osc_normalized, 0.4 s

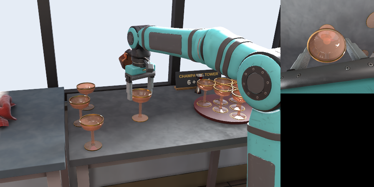R 695 -75 164, 0 0 -100, 2 100 0, 85. Camera -122 536 600, 74 -55 -39, -59 -80 1

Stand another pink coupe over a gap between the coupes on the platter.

[-0.071, -0.560, 0.167, -0.003, -0.002, -0.042, -0.45]
